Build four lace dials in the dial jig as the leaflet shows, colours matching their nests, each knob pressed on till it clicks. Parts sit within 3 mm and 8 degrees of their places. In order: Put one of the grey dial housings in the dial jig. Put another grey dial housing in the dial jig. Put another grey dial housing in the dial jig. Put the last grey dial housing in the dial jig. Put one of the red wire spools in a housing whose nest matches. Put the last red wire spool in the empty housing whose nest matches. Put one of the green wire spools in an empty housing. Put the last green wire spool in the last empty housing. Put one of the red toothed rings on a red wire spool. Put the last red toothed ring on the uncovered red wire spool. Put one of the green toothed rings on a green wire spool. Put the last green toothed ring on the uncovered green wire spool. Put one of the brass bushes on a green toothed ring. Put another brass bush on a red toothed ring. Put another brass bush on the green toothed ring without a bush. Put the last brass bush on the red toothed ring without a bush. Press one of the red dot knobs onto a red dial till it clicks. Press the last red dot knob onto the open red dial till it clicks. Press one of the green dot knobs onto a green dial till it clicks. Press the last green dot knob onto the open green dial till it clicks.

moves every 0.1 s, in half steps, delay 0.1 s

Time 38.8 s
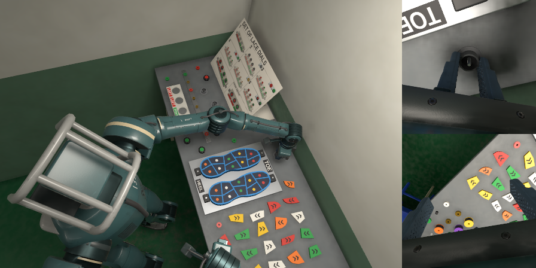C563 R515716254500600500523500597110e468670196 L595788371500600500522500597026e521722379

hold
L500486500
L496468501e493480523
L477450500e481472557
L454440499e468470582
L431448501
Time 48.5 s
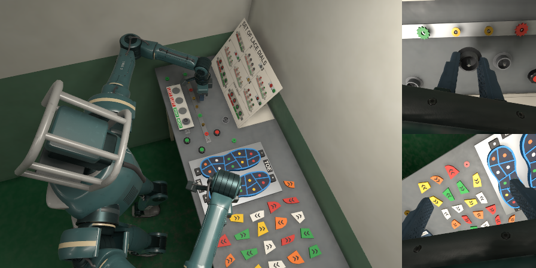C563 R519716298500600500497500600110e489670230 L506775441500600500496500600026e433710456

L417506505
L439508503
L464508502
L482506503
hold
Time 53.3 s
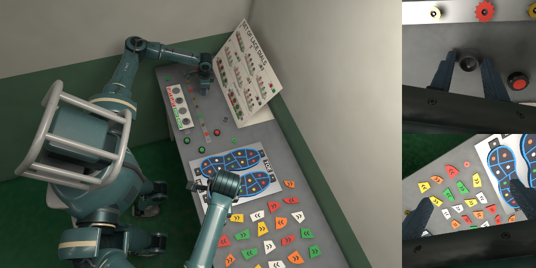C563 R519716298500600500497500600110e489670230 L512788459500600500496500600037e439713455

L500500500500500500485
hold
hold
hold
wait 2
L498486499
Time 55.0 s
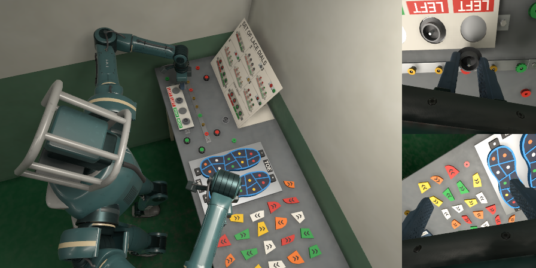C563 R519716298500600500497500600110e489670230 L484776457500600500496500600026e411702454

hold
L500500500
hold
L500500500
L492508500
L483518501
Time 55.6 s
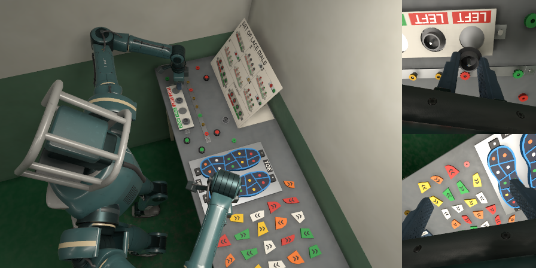C563 R519716298500600500497500600110e489670230 L482776457500600500496500600026e409701454

L477524500
L479526500
L487524500
L494520500
L498516499
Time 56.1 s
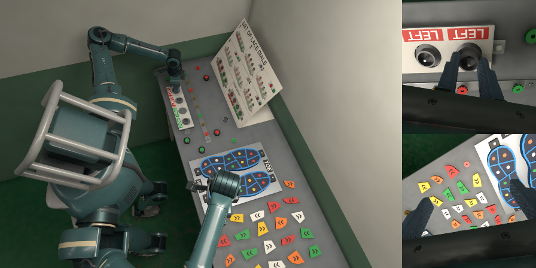C563 R519716298500600500497500600110e489670230 L477782457500600500496500600026e407700453

L500514500
hold
hold
hold
L500500500500500500510
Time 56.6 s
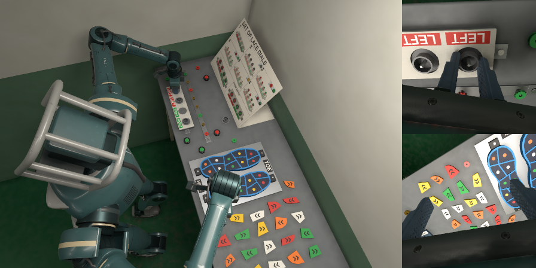C563 R519716298500600500497500600110e489670230 L477785457500600500496500600026e408700453

hold
hold
hold
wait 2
L500486500
L505470497500500500508e492502498
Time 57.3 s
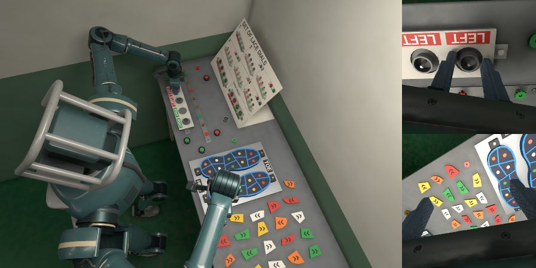C563 R519716298500600500497500600110e489670230 L477785457500600500496500600036e408700453

L521458485e499510502
L541454472
L564468460
L577488451
L582494449
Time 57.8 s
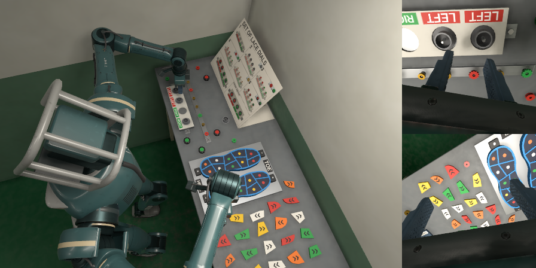C563 R519716298500600500497500600110e490670230 L485775451500600500496500600044e412703455

L582494449
L582492447501500498500
L582494447
L582496449
L582498449
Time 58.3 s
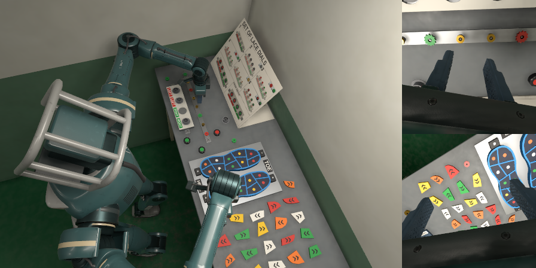C563 R519716298500600500497500600110e490670230 L508773437500600500496500600044e436710456

L580504448
L580510446
L577516450
L572520454
L553520468
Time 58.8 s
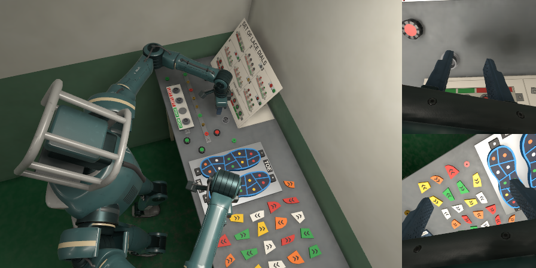C563 R519716298500600500497500600110e490669230 L530775422499600500496500600044e460717449

L533514480
L515508492
L503502497
hold
hold
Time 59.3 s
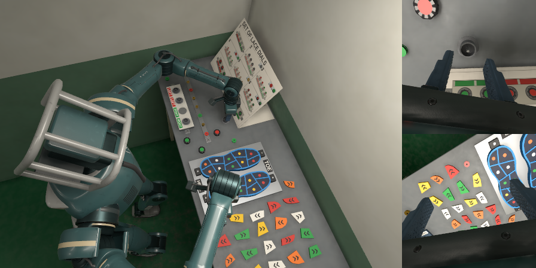C563 R519716298500600500497500600110e490670230 L539779417500600500496500600044e468719444

L498516499501500498493
L497532497
L496538499
L498534499
L500524500
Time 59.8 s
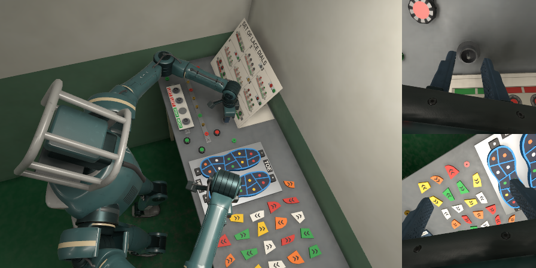C563 R519716298500600500497500600110e490670230 L538784417501600500496500600037e468721444

L500516500
L500508500
hold
hold
L500500500500500500485
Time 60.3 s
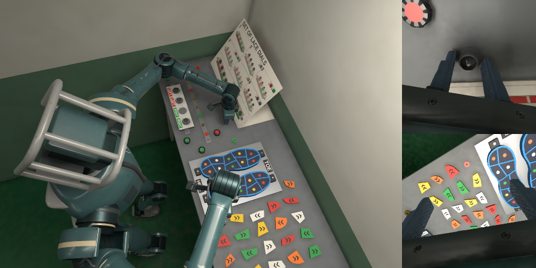C563 R519716298500600500497500600110e490670230 L538788417501600500496500600037e468723444

hold
hold
hold
hold
hold
R494500484500500500460 L500482500e503484503
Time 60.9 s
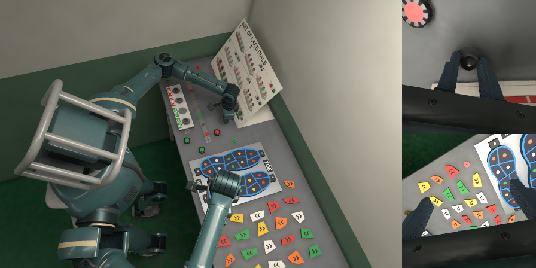C563 R519716298500600500497500600110e490670230 L538788417501600500496500600026e468723444

R490500464500500500460 L494462500e496482507
R482498434500500500460 L469442506e474480519
R474496411500500500460 L440436512e447474532
R469498399500500500460 L418448518e429474538
R469498397500500500467 L402468521e414474537
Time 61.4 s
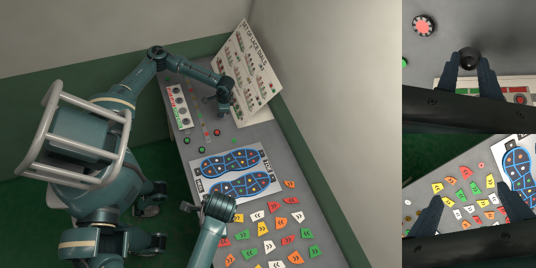C563 R514715282500600500497500600073e483673218 L529775418501600500496500600026e462718448

R471498400 L395488524e405474533
R474496405 L393500525499500502500
R480498425 L393512525
R487500452 L402516521
R494500479 L426514518499500502500
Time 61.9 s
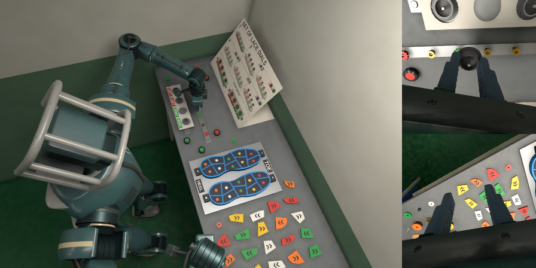C563 R507715258500600501497499600044e467682200 L500774425501600500496500600026e435710456

L453510511
R502500501 L477506506
hold
hold
hold
hold
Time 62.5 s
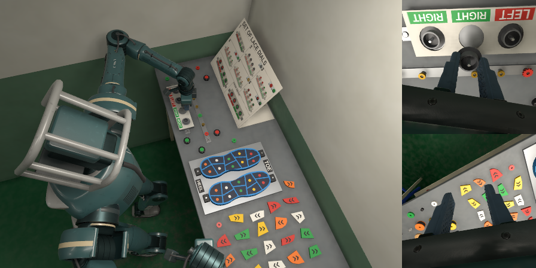C563 R507715256500600500496500600044e465684199 L491776427500600500496500600026e423706456

L492510500
L482518499
L476524497
L478526498
L485524500
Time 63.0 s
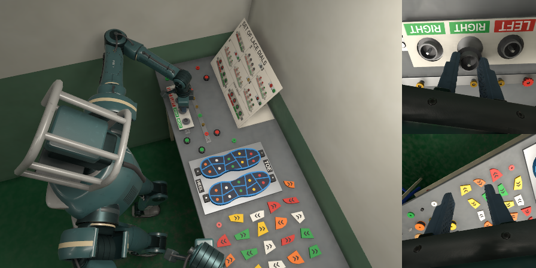C563 R507715257500600500497500600044e465684199 L487780427500600500496500600026e421705456

L494518500
L498516499
L500514500
L500508500
hold
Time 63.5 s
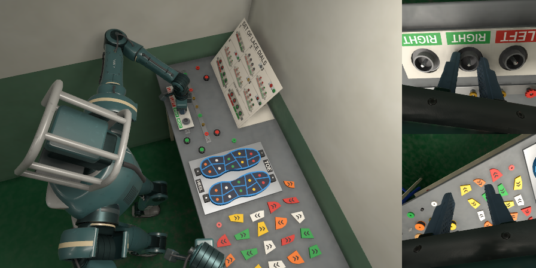C563 R507715257500600500497500600044e465684199 L486785427500600500496500600026e421705456

hold
L500500500500500500510
hold
hold
hold
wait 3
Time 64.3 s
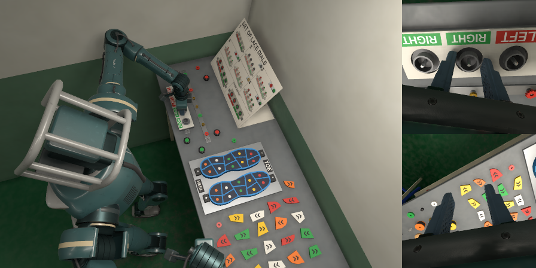C563 R507715257500600500497500600044e465684199 L486785427500600500496500600036e421705456

hold
L500484500
L503468505500500500508
L508458529
L516456559
L522470581
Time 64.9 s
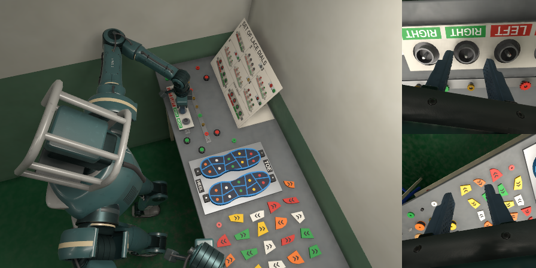C563 R507715256500600500497500600044e465684199 L487779430500600500496500600044e419704456

L527486593
L530492598
L529492600499500502500
L529494600
L530498598
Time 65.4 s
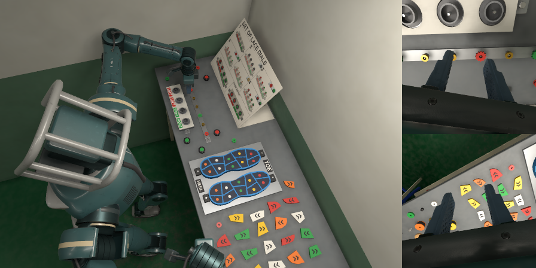C563 R507715257500600500497500600044e465684199 L494774455499600500496500600044e420704456

L530506598
L530512598
L529522594
L525530586
L519528564501502498500
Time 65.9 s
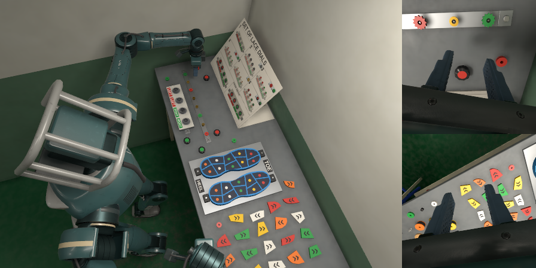C563 R507715257500600500497500600044e465684199 L502776482499600499496501600044e433710456

L514520539
L507510519502500501500
hold
hold
hold
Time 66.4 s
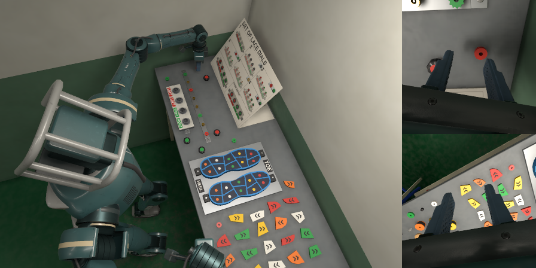C563 R507715257500600500497500600044e465684199 L505780492500600499496501600044e441714455

L498514508502500499507
L497526516
L499530512
L498530506
L499524502
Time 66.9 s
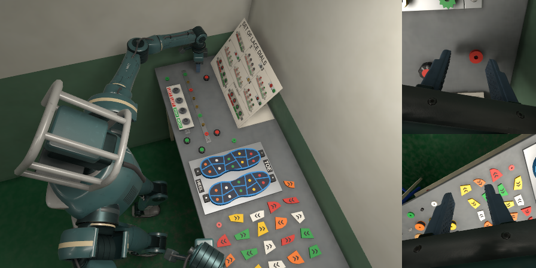C563 R507715257500600500497500600044e465684199 L504785494500600500496500600051e442715455

L500516500
L500508500
hold
hold
L500500500500500500465
hold
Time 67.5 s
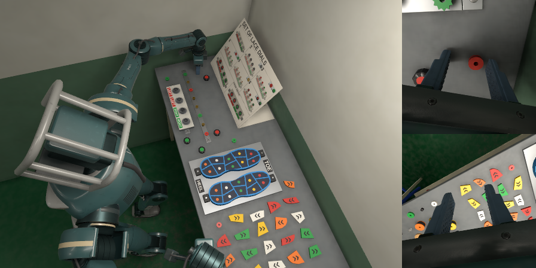C563 R507715257500600500497500600044e465684199 L504789494500600501496499600051e443716455

hold
hold
hold
hold
hold
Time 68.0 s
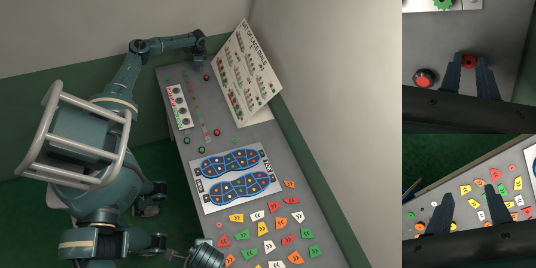C563 R507715257500600500497500600044e465684199 L504789494500600501496499600020e443716455

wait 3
L500484500
L499466496
L490454476
L479452452
L463458433
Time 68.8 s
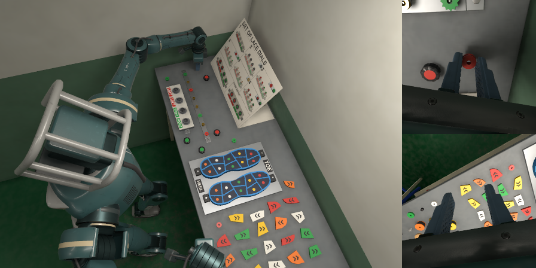C563 R507715257500600500497500600044e465684199 L504783492500600501496499600020e439713456

L446468420
L437478415
L436484413
L437492415
L442500421e439474487
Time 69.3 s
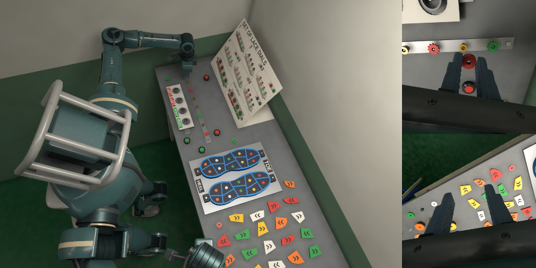C563 R507715257500600500497500600044e465684199 L490774471501600501496499600020e418702456

L456504437
L472506461
L485506481
L495502494
hold
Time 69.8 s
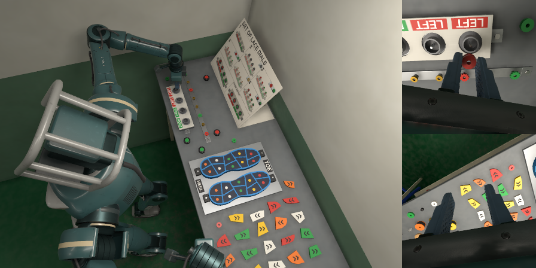C563 R507715257500600500497500600044e465683199 L479774457500600500496500600020e407697453

hold
L494510500
L489520503
L489522503
L491522502
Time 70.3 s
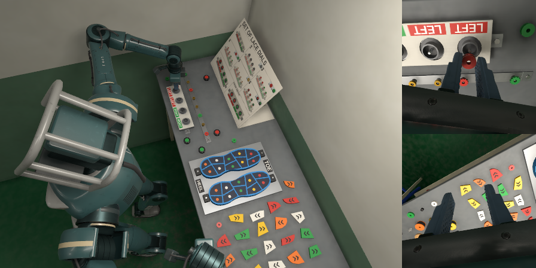C563 R507715257500600500496500600044e465684199 L478777457500600500496500600020e407697453

L496520499
L498518499
L500516500
L500514500
hold
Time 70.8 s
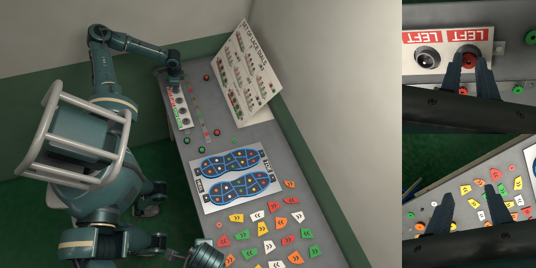C563 R507715257500600500497500600044e465684199 L477782457500600500496500600020e408697453

L500502500
hold
hold
L500500500500500500510
hold
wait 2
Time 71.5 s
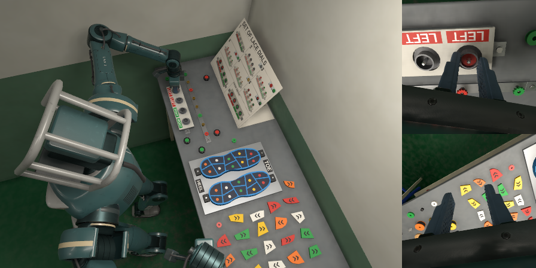C563 R507715257500600500497500600044e465683199 L477783457500600500496500600030e408697453

hold
hold
L500484500
L501468496500500500514
L508458471
L519460443
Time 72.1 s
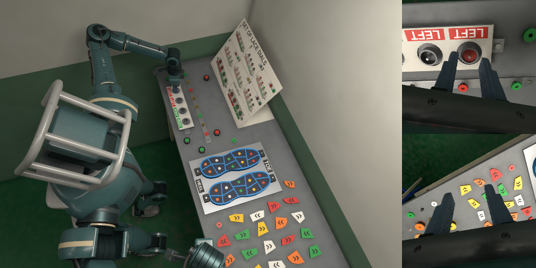C563 R507715257500600500497500600044e465683199 L477778456500600500496500600035e407696453

L525474422
L529492408
L530500405
L530500403
L530498403
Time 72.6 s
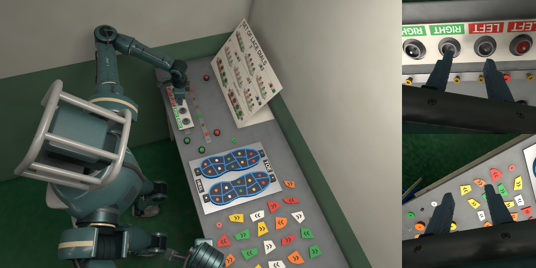C563 R507715257500600500497500600044e465683199 L485774432500600500496500600044e414699455

L530498403
L531500401
L530500403
L532498403
L532498405501500498500e600544479
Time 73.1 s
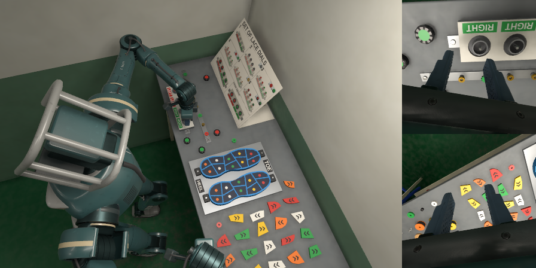C563 R507715257500600500497500600044e465683199 L493773405499600500497500600044e435711456

L530500403e605538468
L530498403
L530500403
L531500401
L531498401
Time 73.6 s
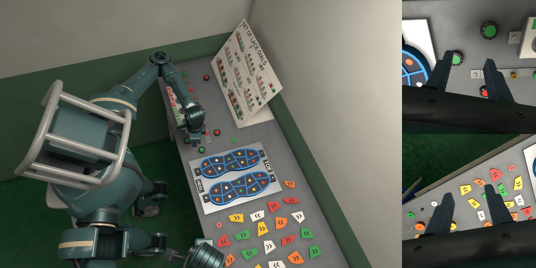C563 R507715257500600500497500600044e465684199 L501773378500600500496500600044e464723446

L530498403
L530500403498500499500
L530500403
L530498403e563504414
L530498403e557498412
